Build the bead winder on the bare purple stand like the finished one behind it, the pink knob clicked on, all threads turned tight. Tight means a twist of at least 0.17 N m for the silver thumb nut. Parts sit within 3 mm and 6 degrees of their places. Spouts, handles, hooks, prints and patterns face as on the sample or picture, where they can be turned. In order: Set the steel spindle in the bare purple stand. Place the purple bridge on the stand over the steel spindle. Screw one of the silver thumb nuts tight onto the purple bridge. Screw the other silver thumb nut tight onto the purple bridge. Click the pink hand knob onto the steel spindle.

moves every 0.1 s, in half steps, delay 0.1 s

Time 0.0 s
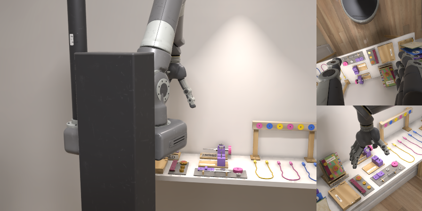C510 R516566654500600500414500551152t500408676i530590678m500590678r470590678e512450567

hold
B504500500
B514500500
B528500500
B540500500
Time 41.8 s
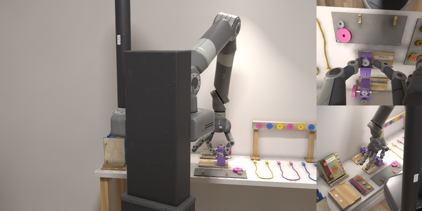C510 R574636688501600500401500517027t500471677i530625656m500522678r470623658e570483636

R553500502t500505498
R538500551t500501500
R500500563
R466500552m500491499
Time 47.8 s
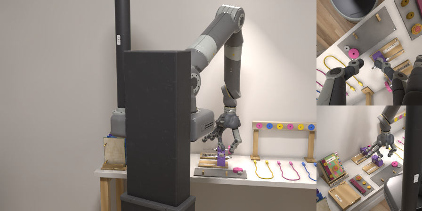C510 R585628679496600501426497567028t500473676i530625657m500524678r470625657e574477626

R539530427501442496500
R536538432499444496500
R528548447499450496500
R518552463499458496500
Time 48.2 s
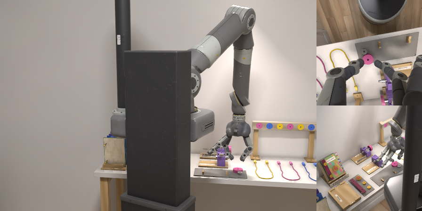C510 R593637665499600500405499530028t500473676i530625657m500524678r470625657e582480621

R509540480500474498500
R503524493500488498500
R502510500
hold
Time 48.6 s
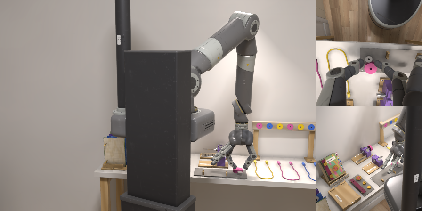C510 R594643662500600500401500517028t500473676i530625657m500524678r470625657e584484622

hold
hold
R500508500
R500518502
R500524502
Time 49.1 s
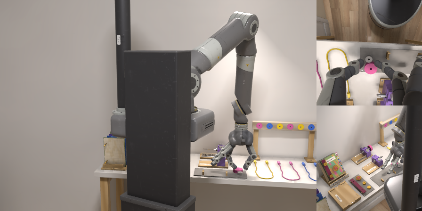C510 R594645662500600500401500517028t500473676i530625657m500524678r470625657e584486624

R502526502
R500520500
R500512500t500505500m500496500
Rm500495500
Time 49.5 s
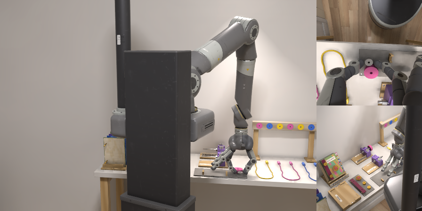C510 R594649662500600500401500517028t500473676i530625657m500524678r470625657e585489626

R498504500t500505500m500495500
Rt500505500m500495500
Rt500505500m500495500
R498504500500500502500t500502499m500497499
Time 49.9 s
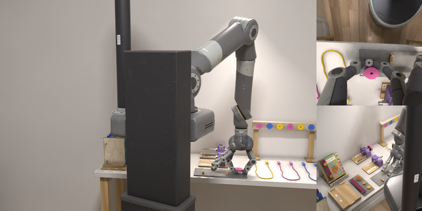C510 R595649662501600500401501517019t500477676i530625657m500520679r470625657e584489626

Rt500505498i500497502m500493497r500498502
Rt500508497i500493506m500489495r500493506
Ri500493506r500490508
R498502500t500508497i500492506m500489496r500491507
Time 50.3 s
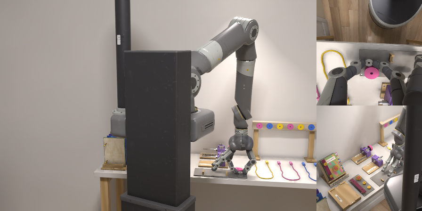C510 R595649662500600500402500517017t500478676i530620661m500518677r470621661e585489626

R498498500i500492506r500492506
R498494500i500492506r500492505
R498486500t500508497i500492505r500492505
R495464509i500492505r500492505
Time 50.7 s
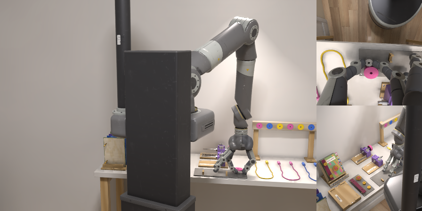C510 R594648662500600500401500517017t500478676i530611668m500518677r470610669e585488625

R492444524i500493504r500492505
R483438549500500498500i500493504r500492504
R475444573
R469456588498500498500i500495503r500496502
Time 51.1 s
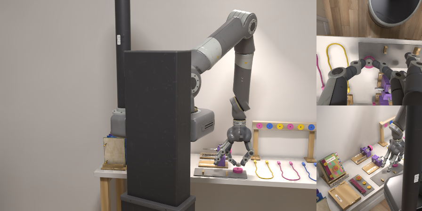C510 R592637670501600500401501517017t500478676i530602673m500518677r470600674e579481624

R468468594498500498500i500496502r500496502
R468476596500500498500
R467482596502500498500
R470494590499500496500
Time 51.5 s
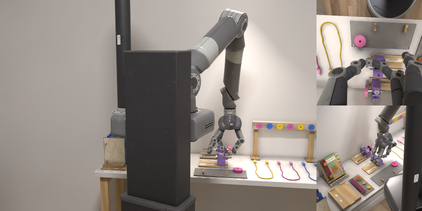C510 R584630691502600499402502517017t500478676i530598676m500518677r470596676e573483633

R474506577
R483514547
R495516519
R501510504
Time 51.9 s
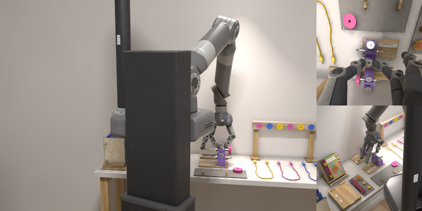C510 R579631705504600498402504517017t500478676i530597676m500518677r470596676e569489641

hold
R500500498502500500500
hold
hold
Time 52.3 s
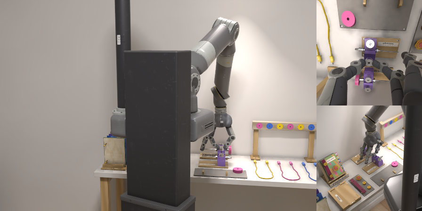C510 R579632705504600499402504517017t500478676i530597676m500518677r470595676e569489641

R500500500
R498502502
R498502500498498498500
R500506500
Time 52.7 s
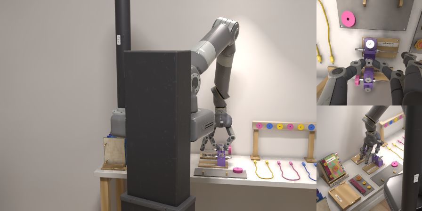C510 R579632705504600499402505517017t500478676i530597676m500518677r470595676e569489641

R498508502
R498510500500500498500
R500508500
R500506500
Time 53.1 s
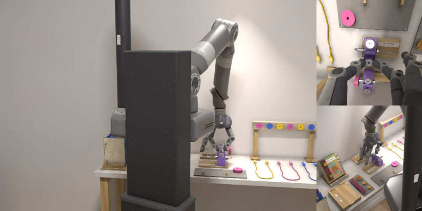C510 R579634705505600498402506516017t500478676i530597676m500518677r470595676e568491643

R500504500
hold
hold
hold
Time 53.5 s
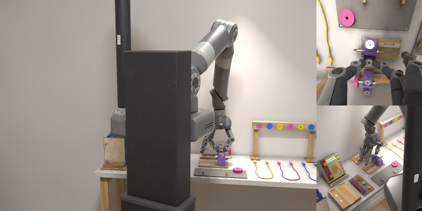C510 R579635705506600498402506516017t500478676i530597676m500518677r470595676e568491643

Rt500504499i500499500m500495499
Rt500499500i500499500m500499500
Rt500498500i500501500m500501500
Rt500498500i500501500m500502500
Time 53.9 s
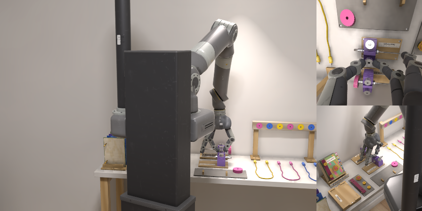C510 R579635706506600498402506516019t500477676i530596676m500519678r470595676e568491643

hold
Rt500499500
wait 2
R513500508501500504500i500511494m500501500r500512494
R534502525504500510500i500519488m500502500r500517491
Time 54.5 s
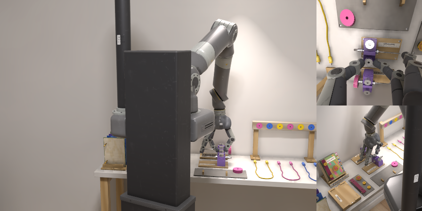C510 R579635706505600498401505516023t500475676i530598676m500521678r470596676e569492642

R519504531504500510500i500519487r500517490
R473504522i500512492r500511492
R444500495i500507495
R458498450i500506495r500505496
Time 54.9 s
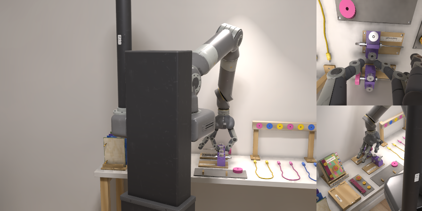C510 R578636711500600500401500516025t500475676i530618663m500523678r470612668e570494643

R502500433r500507495
R535506442t500507498i500503497
R551502500t500507498i500503497r500506495
R538502551t500503499i500503497r500505496
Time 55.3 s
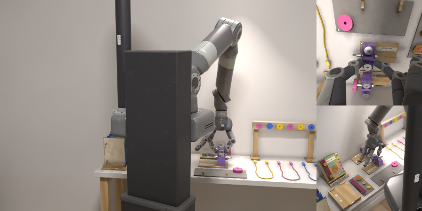C510 R581635701501600501401500516030t500474676i530619662m500527679r470616665e574491638

R506504564t500501500m500495499r500505496
R466500544i500503498m500490498r500503497
R445500497i500506495r500505496
R461498447i500508493m500499499r500505496
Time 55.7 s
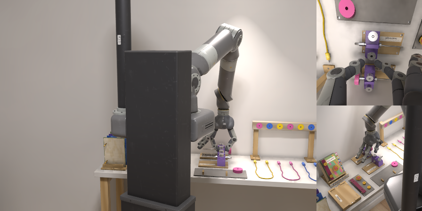C510 R578636711500600500401500516024t500475676i530619662m500523678r470619662e570494643

R500500433i500504496m500501500
R532504448r500502498
R551500502t500507498
R538502551t500503499m500499500r500502498
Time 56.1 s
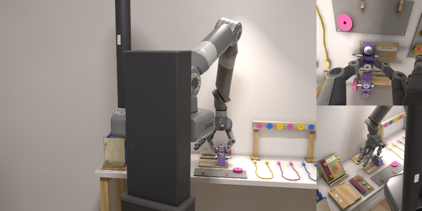C510 R581635701501600501401500516030t500474676i530624658m500527679r470622659e574491638

R506504564t500501500m500495499r500504497
R464500544t500499500m500489498
R445500497m500495499r500502498
R461498447m500499500
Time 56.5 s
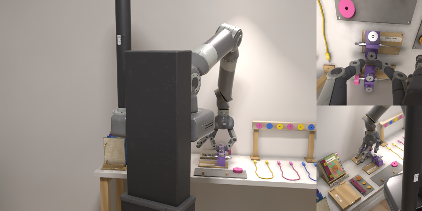C510 R578636711500600500401500516024t500475676i530624657m500523678r470624657e570494643

R502500433
R534504446t500507499m500501500
R551500502t500507499
R538502551t500503500
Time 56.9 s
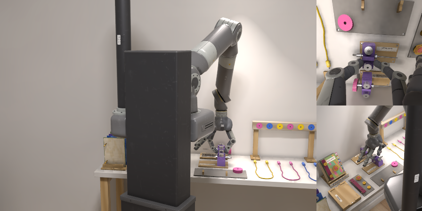C510 R581635701501600501401500516031t500473676i530624657m500527679r470624657e574491639

R506504564t500501500m500495499
R464500544m500489498
R445500497m500494499
R462498449m500499500
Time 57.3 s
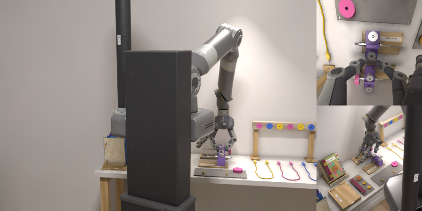C510 R577636710500600500401500516025t500474676i530624657m500522678r470624657e570494643

R500500433
R532504446
R551500500t500507498
R540502550t500503499
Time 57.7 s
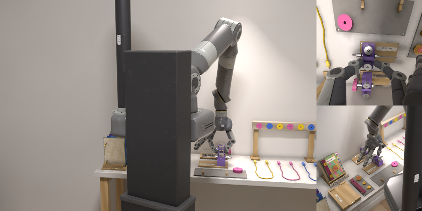C510 R581635701501600501401500516030t500474676i530624657m500527679r470624657e574491639

R506504564t500501500
R464500544m500489497
R443500497t500499500i500501500
R462496449m500499500
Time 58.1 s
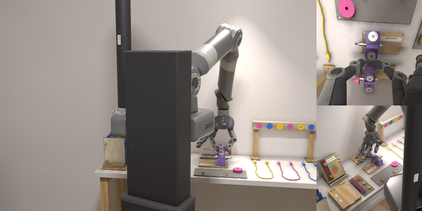C510 R578636711500600500401500516024t500475676i530624657m500523678r470624657e570494643

R502500433
R534504446t500507499
R551500500t500507499
R538502551t500503499
